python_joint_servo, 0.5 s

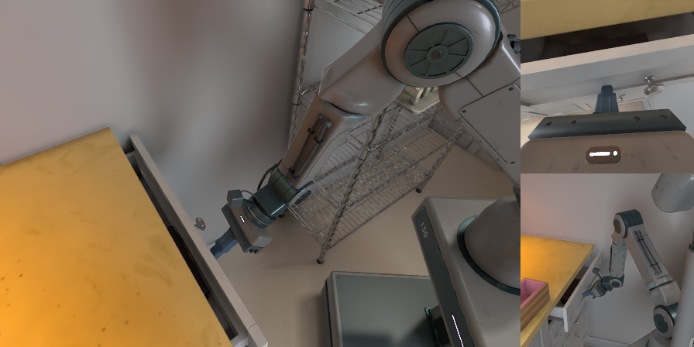R joints 7 46 -6 120 -53 -44 -163, 619 -4 40, 67 39 -64, 51 -86 1, 0. Torso joints 489. Camera 521 281 651, 2 -64 -77, -100 -5 2
arm.servo_j([0.123, 0.809, -0.108, 2.095, -0.929, -0.773, -2.847])
arm.gripper.move(0.000)
torso.move(0.489)

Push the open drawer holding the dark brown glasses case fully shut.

arm.servo_j([-0.121, 0.928, -0.280, 1.902, -0.872, -0.866, -2.825])
